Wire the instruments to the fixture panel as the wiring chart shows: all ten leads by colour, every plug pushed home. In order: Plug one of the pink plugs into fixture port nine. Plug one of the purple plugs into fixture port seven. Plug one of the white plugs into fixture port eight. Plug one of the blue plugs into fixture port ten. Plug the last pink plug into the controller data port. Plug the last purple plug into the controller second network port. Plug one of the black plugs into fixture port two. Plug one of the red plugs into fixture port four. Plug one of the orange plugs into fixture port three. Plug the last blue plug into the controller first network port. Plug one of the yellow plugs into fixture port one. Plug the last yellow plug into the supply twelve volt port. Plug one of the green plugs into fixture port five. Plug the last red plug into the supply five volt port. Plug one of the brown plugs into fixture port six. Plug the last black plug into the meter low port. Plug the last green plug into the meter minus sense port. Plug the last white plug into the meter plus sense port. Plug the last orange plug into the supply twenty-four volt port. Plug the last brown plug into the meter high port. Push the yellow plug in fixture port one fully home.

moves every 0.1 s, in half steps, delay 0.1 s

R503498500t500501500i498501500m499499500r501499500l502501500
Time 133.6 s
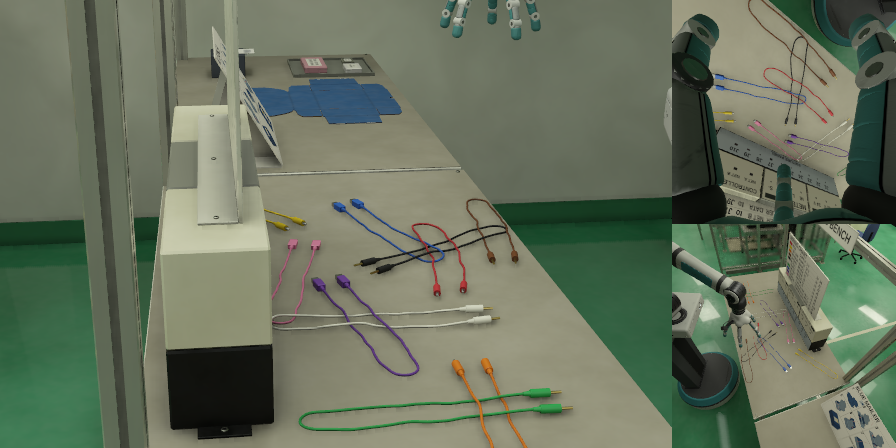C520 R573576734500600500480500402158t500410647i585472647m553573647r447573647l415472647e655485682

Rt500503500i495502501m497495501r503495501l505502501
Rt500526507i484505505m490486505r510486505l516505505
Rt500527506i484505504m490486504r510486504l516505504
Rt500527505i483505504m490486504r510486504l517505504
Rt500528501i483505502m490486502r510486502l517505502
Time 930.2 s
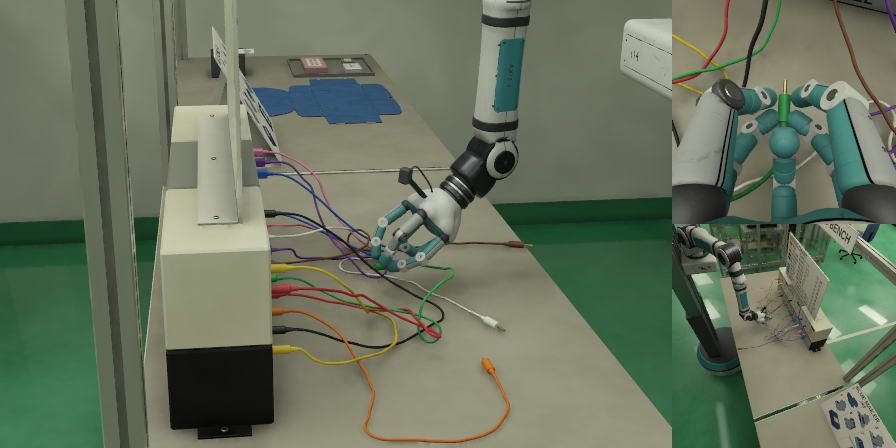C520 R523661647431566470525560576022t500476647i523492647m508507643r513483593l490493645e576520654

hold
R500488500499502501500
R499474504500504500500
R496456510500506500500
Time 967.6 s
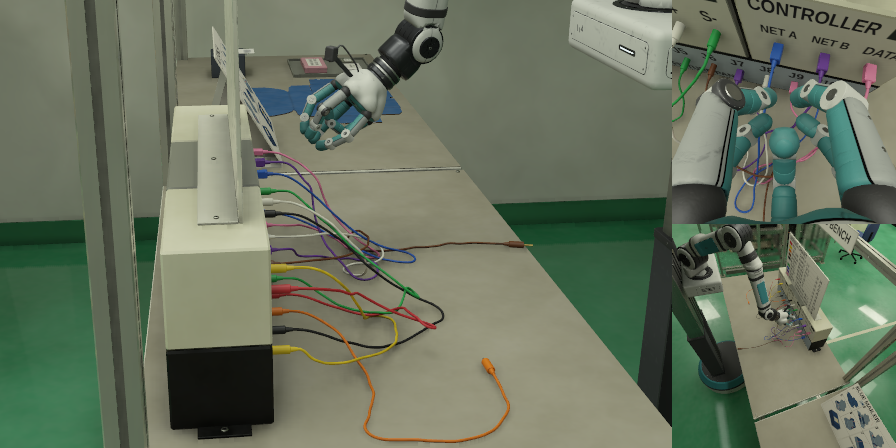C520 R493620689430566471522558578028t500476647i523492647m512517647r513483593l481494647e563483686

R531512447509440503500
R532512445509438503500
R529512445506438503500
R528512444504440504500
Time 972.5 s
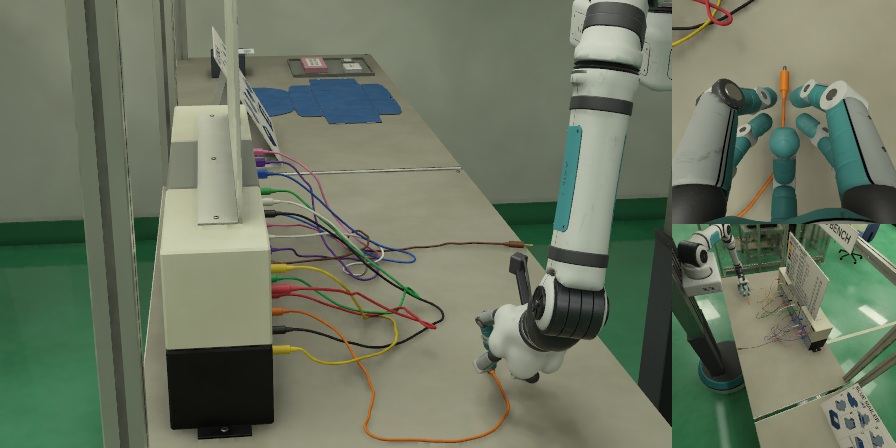C520 R558663565486565574568561459028t500476647i523492647m512517647r513483593l481494647e585528556

hold
R500498503
hold
R502498504
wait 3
R500500508
R498502517
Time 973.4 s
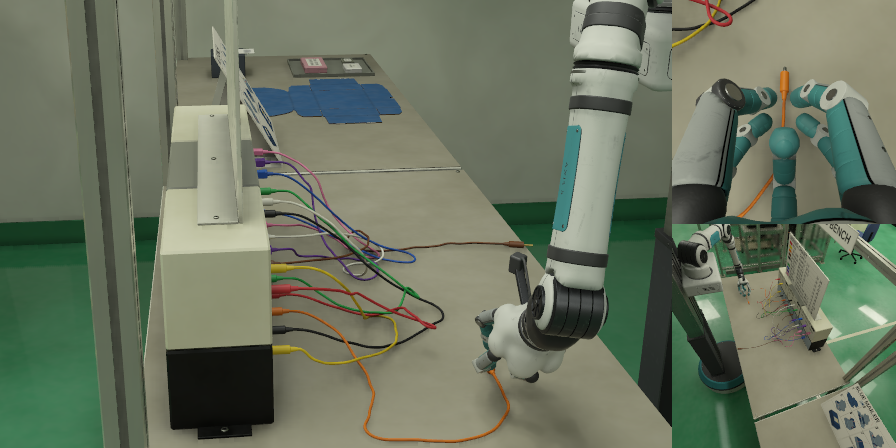C520 R558663565486565574568561459028t500476647i523492647m512517647r513483593l481494647e585528556

R497508530500502500500
R497512538
R496518543500502500500
R496522540
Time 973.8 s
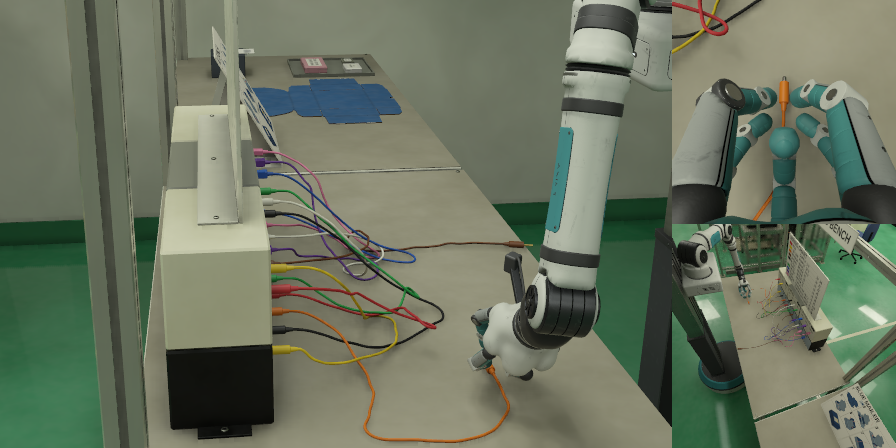C520 R557665571487565575567561459028t500476647i523492647m512517647r513483593l481494647e582529557

R497524530
R499524518
R500522508
R503516506
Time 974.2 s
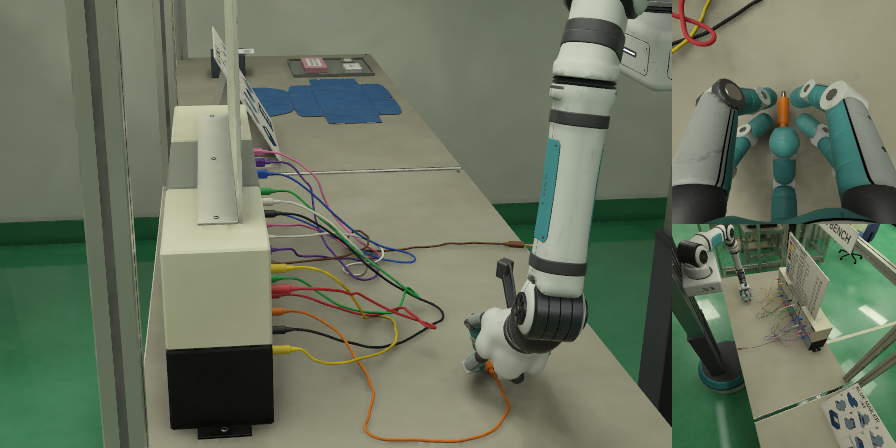C520 R557670576487565575567561458028t500476647i523492647m512517647r513483593l481494647e580532558

R503510503
R503508503
R502506504m498503501l497503501
Rm496506502l495506502
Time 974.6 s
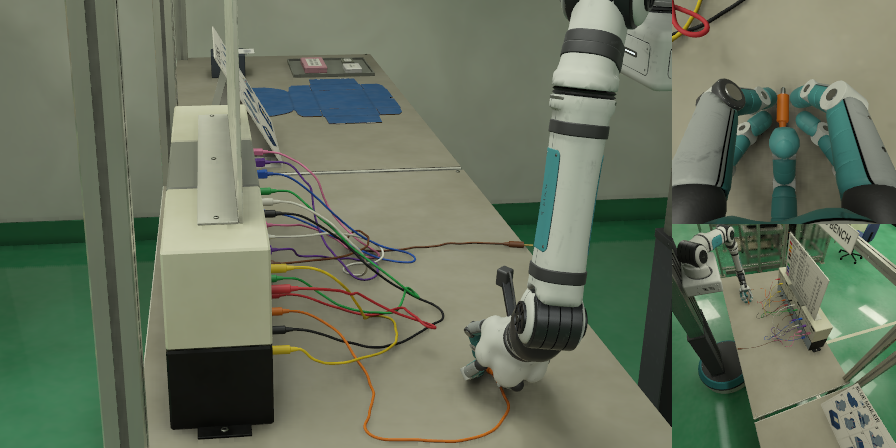C520 R557672576487565575567561458027t500476647i523492647m514514646r513483593l483491646e580535559

Rm494509502l493509502
Rm494511503l491509502
Rm489499500l504511500
Rm488491492l508508497
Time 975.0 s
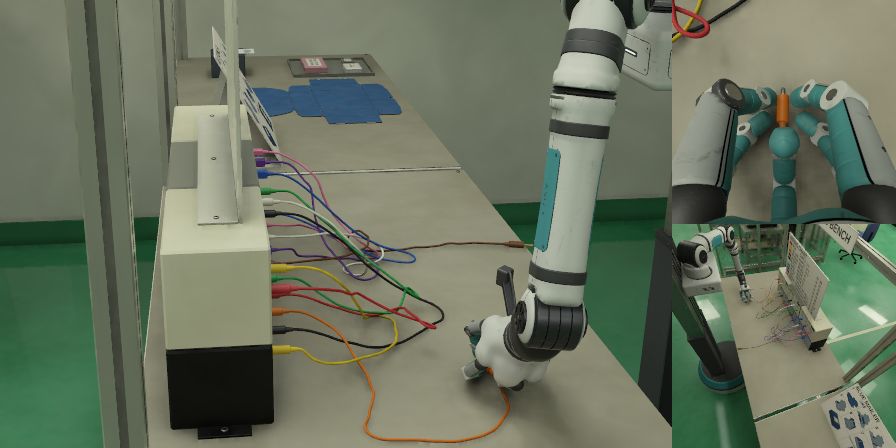C520 R557672576487565575567561459027t500476647i523492647m513514647r513483593l482492647e580535559

Rm488491492
Rm494496496l503506498
Rl497507501
Rm497498498l495507502
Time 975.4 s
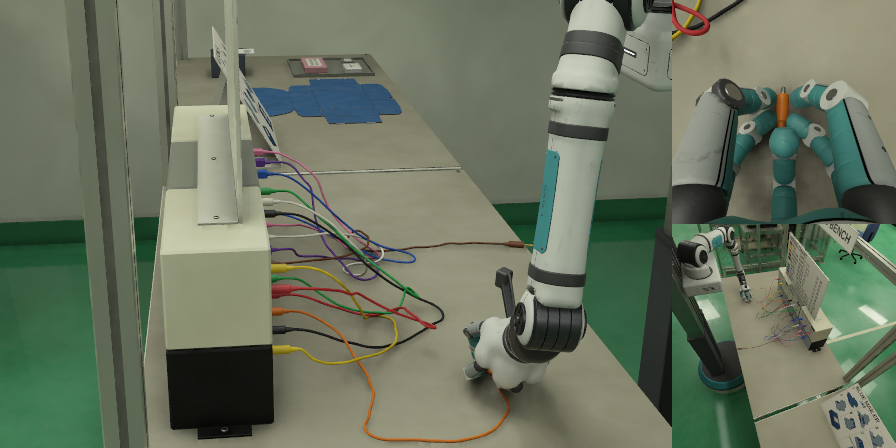C520 R556673576487565575567561458022t500476647i523492647m506509643r513483593l488493645e580535559

Rl493506503
Rm497497498l492506503
Rm497497498l491505503
Rl489505504
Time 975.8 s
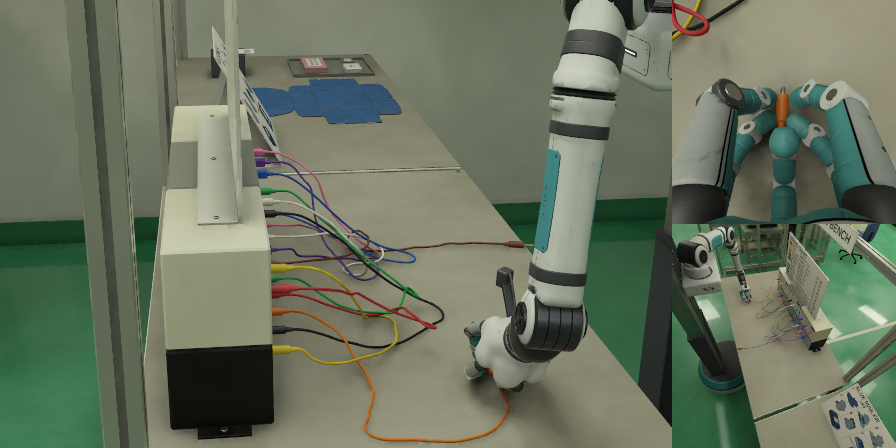C520 R557673576486565575567561458021t500476647i523492647m505509643r513483593l487493646e580535559

Rm498497498l488505504
Rm499497499l487504505
Rm500498499l486504505
hold
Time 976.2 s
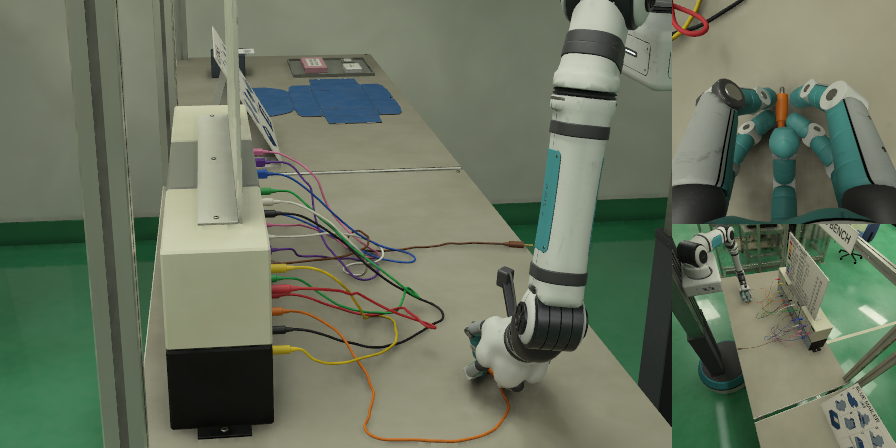C520 R557672576486565575567561458021t500476647i523492647m506508643r513483593l486493646e580535558

Rm491489491l512508493
Rl513508492
Rm492492493l512508492
Rm493494494l510509493
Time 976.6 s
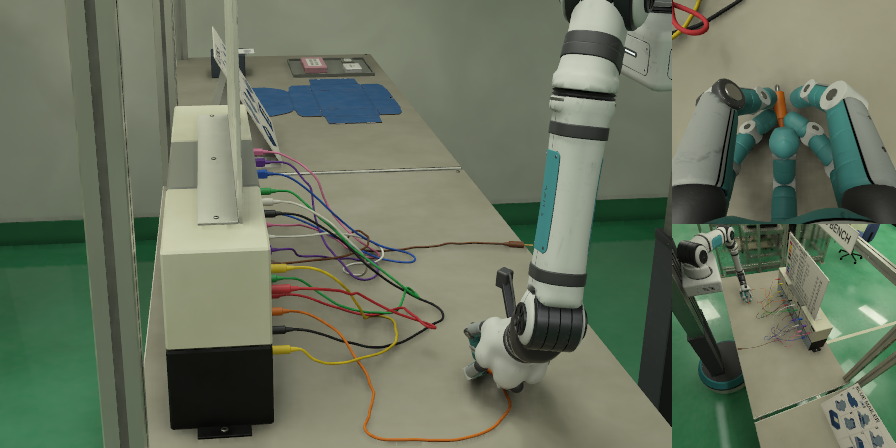C520 R556673576487565575567561458019t500476647i523492647m505505641r513483593l489493645e580535559

hold
hold
Rl509509494
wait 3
R502492504
R502484504
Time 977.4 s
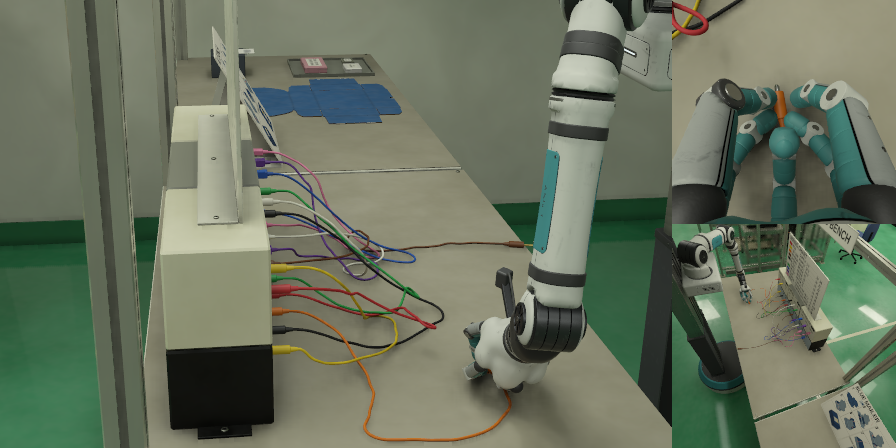C520 R557673577487565575567561458020t500476647i523492647m505505641r513483593l489493645e580535559

R503476503
R501468501
R501462501
R501460501500502500500
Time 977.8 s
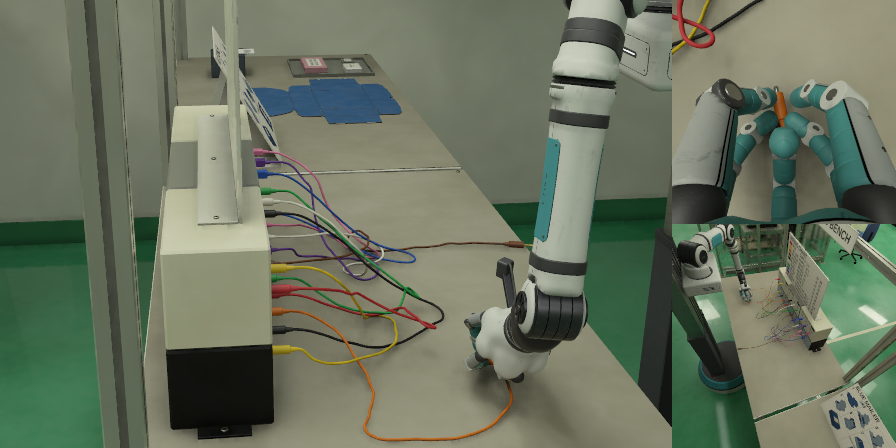C520 R557667577487565574567561458020t500476647i523492647m505506642r513483593l488494645e580528558

R501468501
R501478501
R503488503
hold
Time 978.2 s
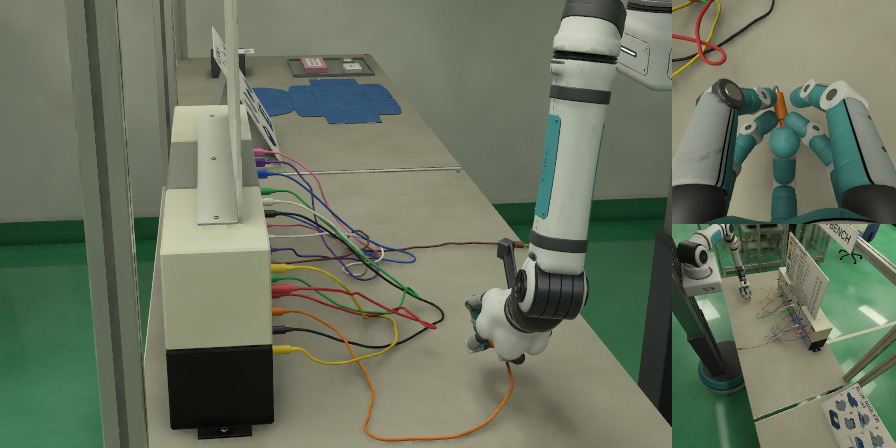C520 R557662577487566574567561458020t500476647i523492647m505506642r513483593l488494645e580523558

hold
hold
R500510503
R500522503
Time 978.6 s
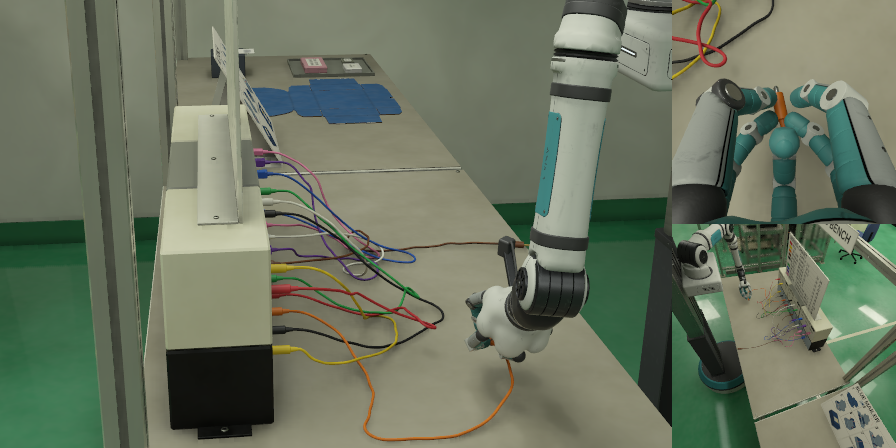C520 R557662577487565575567561458020t500476647i523492647m505506642r513483593l488494645e580525558

R501532501
R501536501
R503532503
R503524503
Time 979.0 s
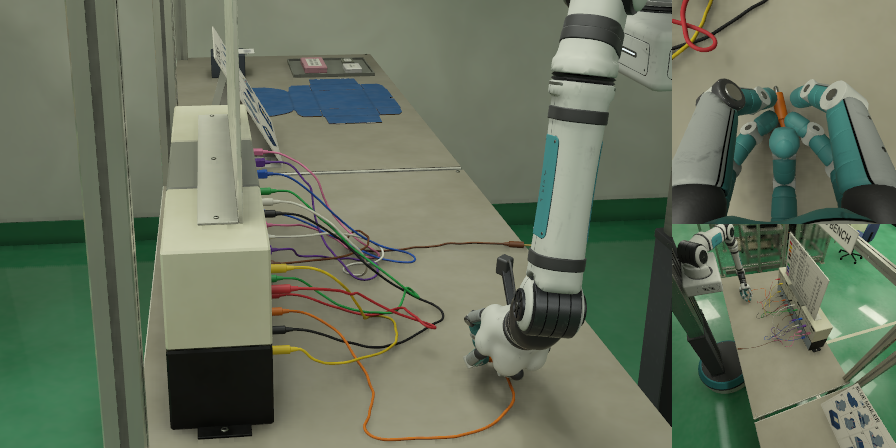C520 R557669577488565575567561458020t500476647i523492647m505506642r513483593l488494645e580530558

R501516501
R501510501
R501504501
hold
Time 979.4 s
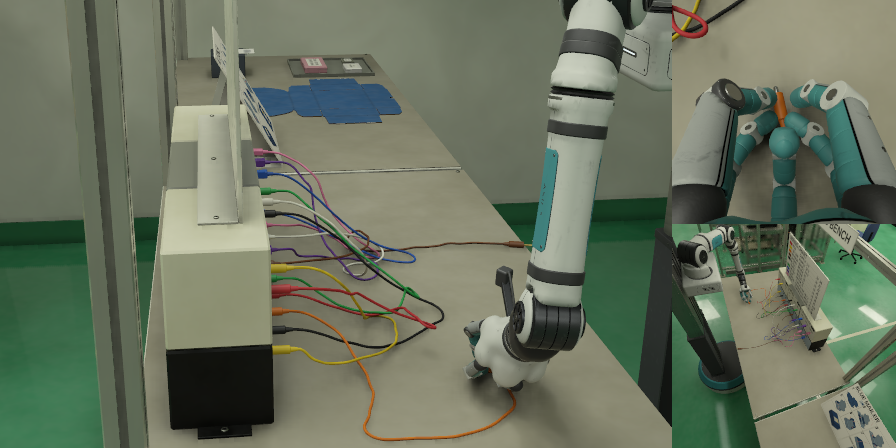C520 R557673577487565575567561458020t500476647i523492647m505506642r513483593l488494645e580535559

R502500504
hold
Rm504506500l494498500
Rl493498500
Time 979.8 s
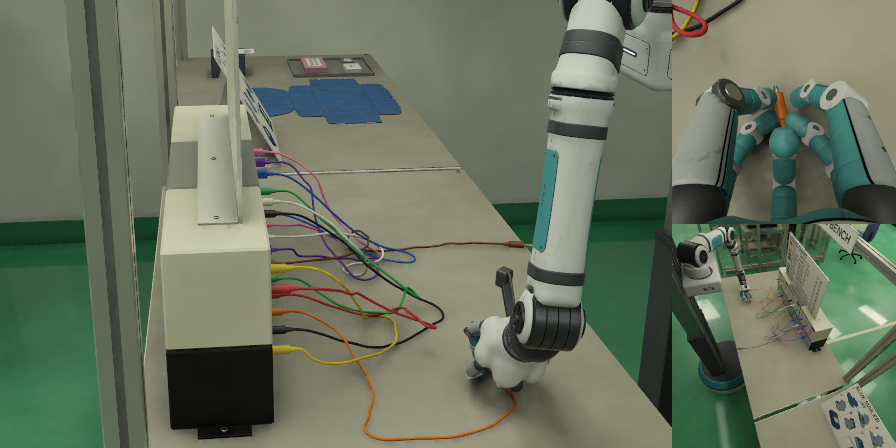C520 R557673577487565575567561458021t500476647i523492647m506507641r513483593l488494645e580535559

Rm504506500
Rm504506500l493499500
Rm504506501l492499501
Rm503504501l491499502
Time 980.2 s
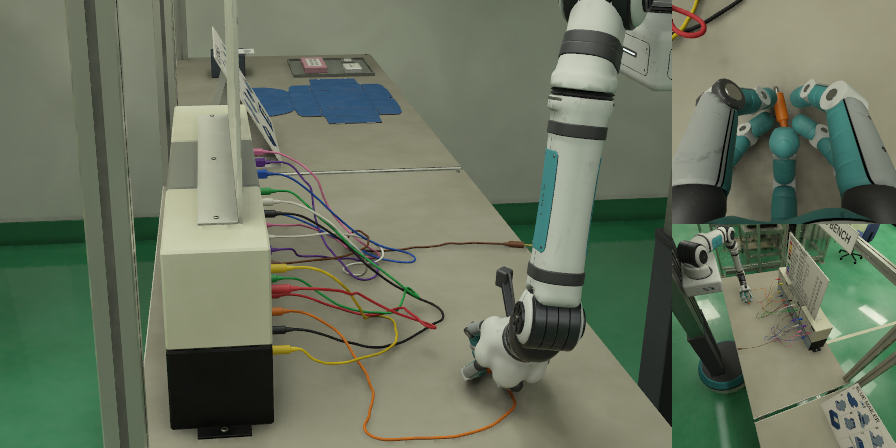C520 R557673577487565575567561458027t500476647i523492647m511514641r513483593l483492643e580535559

Rl491500504
Rm502502501l493501504
Rl497503503
Rm500501500l500504502
Rm499500500l502505502
Rm499499500l501506502
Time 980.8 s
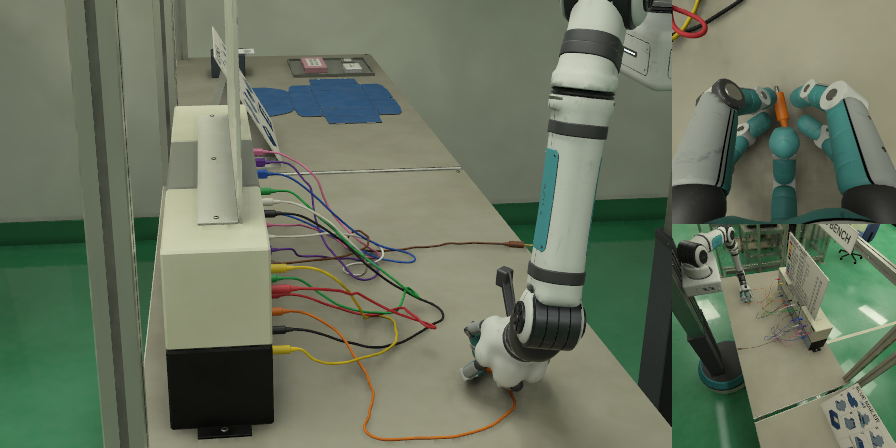C520 R557673577487565575567561458029t500476647i523492647m513517642r513483593l483492645e580535559

hold
R503500506500498500500l497505501
R505498507500486500500l494505500
R506496508500474500500l491504500
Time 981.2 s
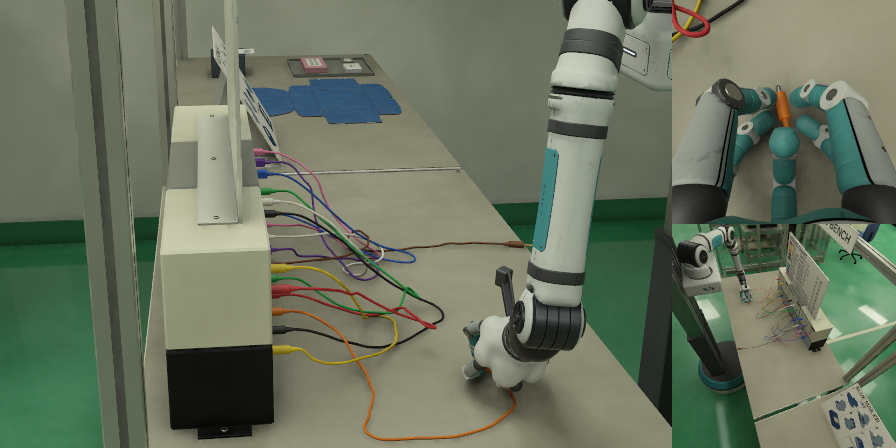C520 R556672576486565574567561458028t500476647i523492647m512516642r513483593l485493646e580535559

R505496507499472499500l491503500
R502498504499474499500l492502500
R500502503500484500500l494499500
R501504501l496497502
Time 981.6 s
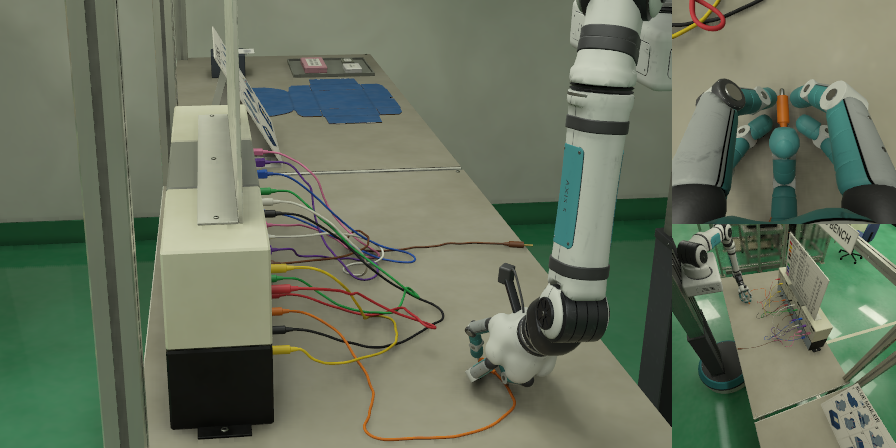C520 R556672578472566570574561473028t500476647i523492647m512516642r513483593l480494644e585532556

Rl499496503
Rl504497502
R502500504l506499501
hold
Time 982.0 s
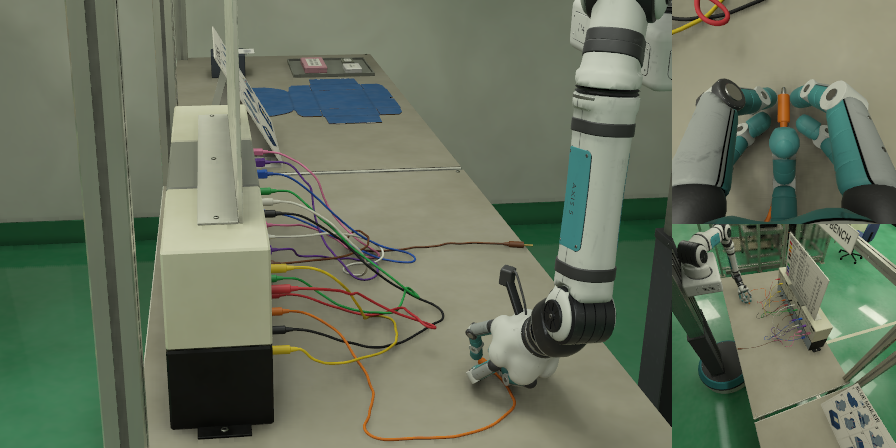C520 R556673577471565570575561474028t500476647i523492647m512516642r513483593l483490645e585533556

Rl501502500
Rm500501500l498502500
Rm495495500l509507496
Rl513508492
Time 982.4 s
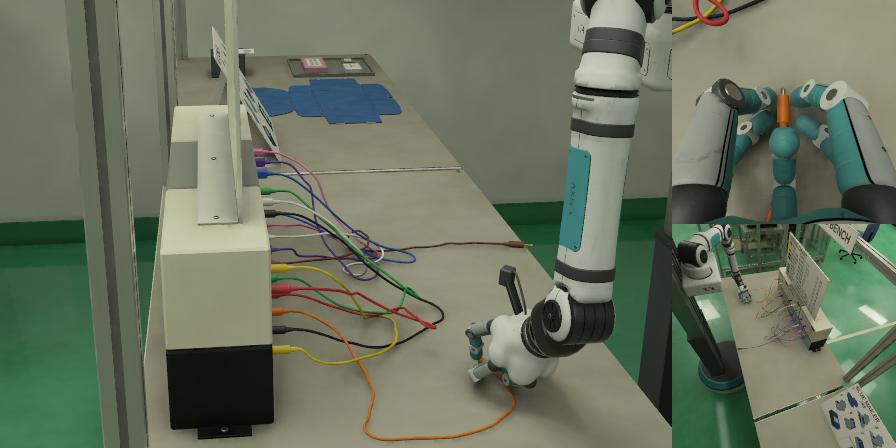C520 R557673578471565570575561473028t500476647i523492647m512515642r513483593l485492645e585533556

Rm495495500l508505498
Rm494492497l512506491
Rm491490492l512507490
Rl511507491
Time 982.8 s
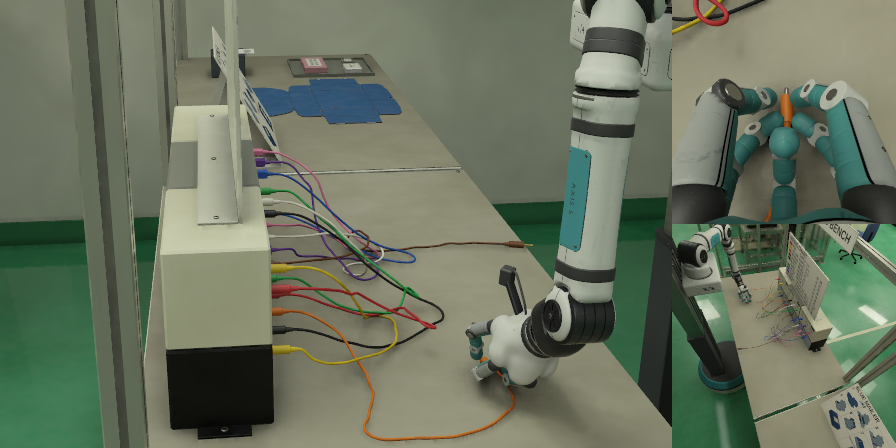C520 R557673578471565570575561473025t500476647i523492647m510512644r513483593l494497641e585533556

Rl509507493
hold
hold
hold
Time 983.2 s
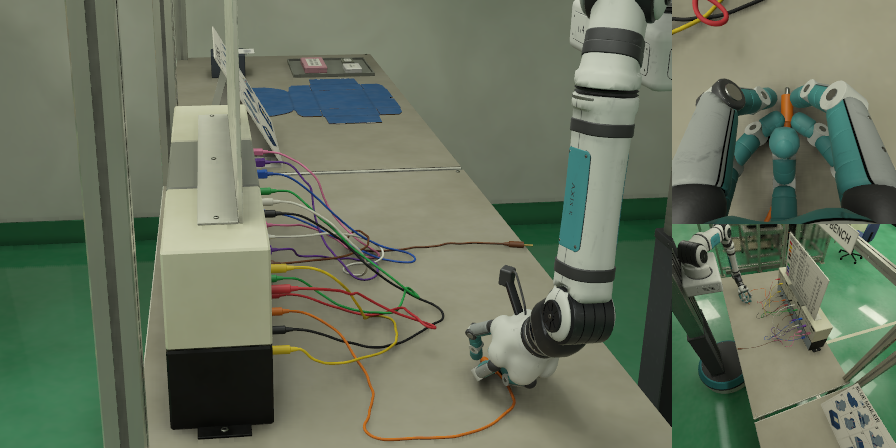C520 R557673578471565570575561473024t500476647i523492647m510511643r513483593l494496641e585533556

Rm492492495l512506490
Rm492491494
hold
Rl511507491
hold
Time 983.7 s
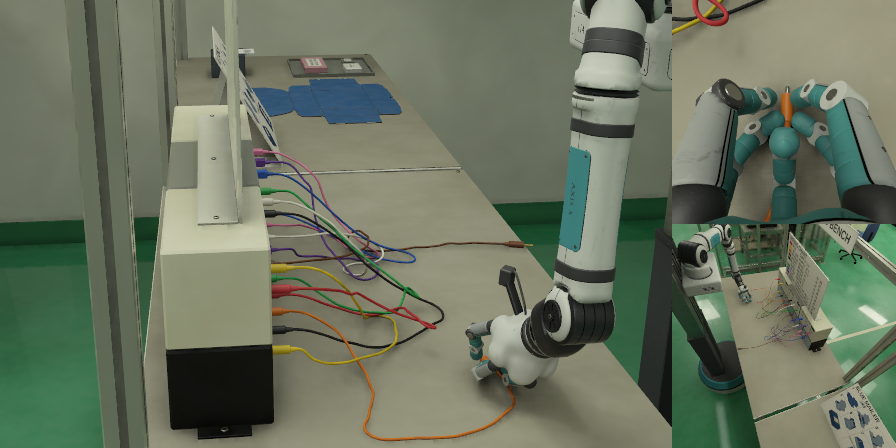C520 R557673578471565570575561473024t500476647i523492647m510511643r513483593l495495641e585533556

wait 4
R500492503
R500484503
R501474501
R501468501
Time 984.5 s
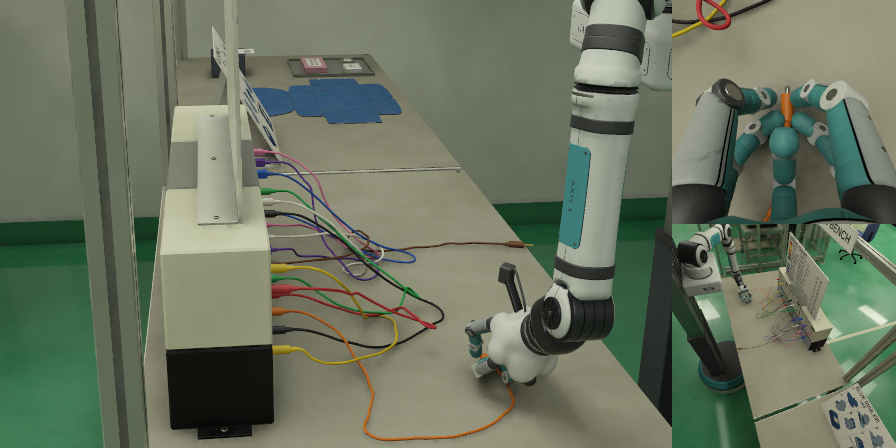C520 R556671578471566570575561473024t500476647i523492647m510510643r513483593l495495641e585531556

R501462501
R501462501
R501468501
R501478501
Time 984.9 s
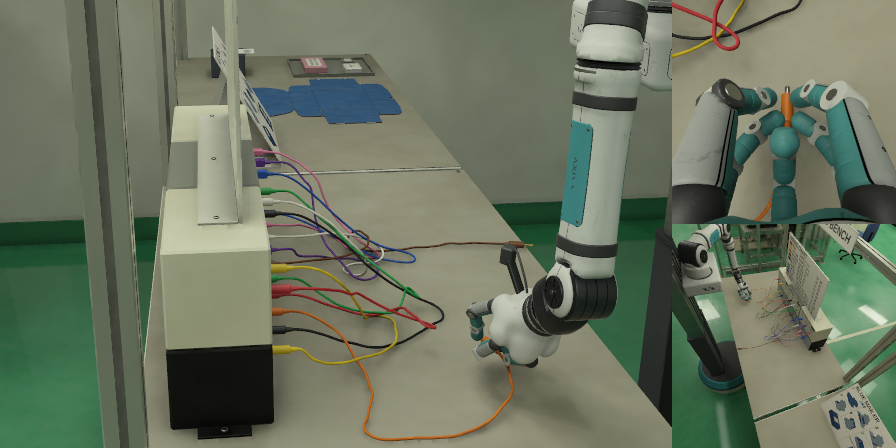C520 R556664577471566570575561473024t500476647i523492647m510510643r513483593l495495641e585524556

R502488504
hold
hold
hold
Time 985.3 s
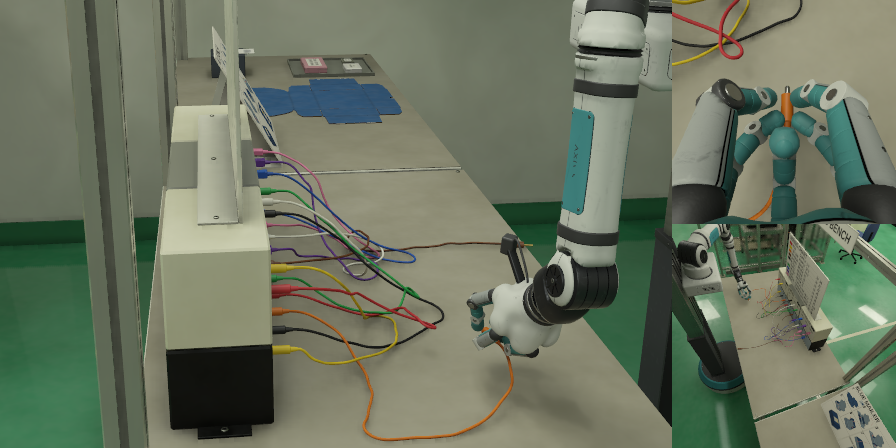C520 R556661578471566570575561473024t500476647i523492647m510510643r513483593l495495641e585521556

R501492499500498500500
R498484496500494500500
R497472492500490500500
R495460487500484500500
R492450482500476500500
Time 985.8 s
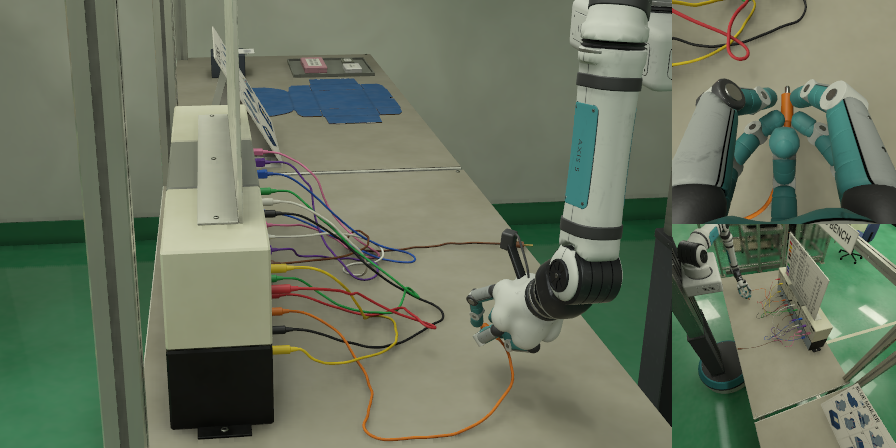C520 R556657576467566568576561478024t500476647i523492647m510510643r513483593l495495641e587516556

R485444478500470500500
R479442475500464500500
R476442473500458500500
R475448474500458503500
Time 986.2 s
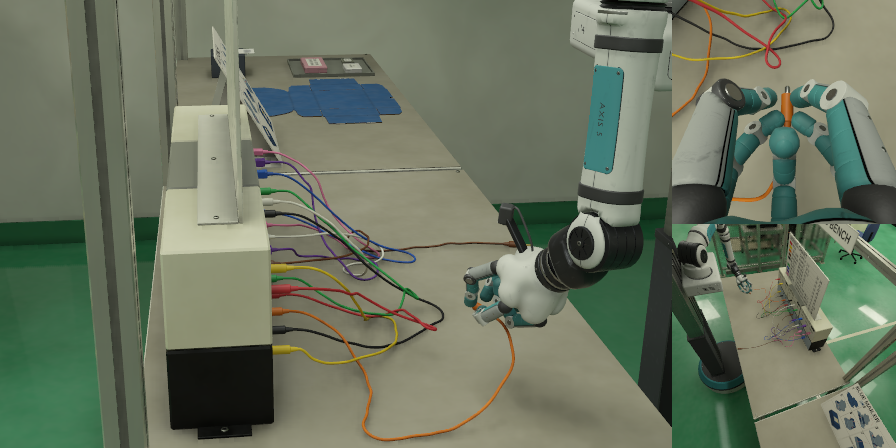C520 R552647571455566560579561494024t500476647i523492647m510510643r513483593l495495641e590506556

R478456477500464503500
R482468484500472500500
R490480490500482500500
R496490499500492500500
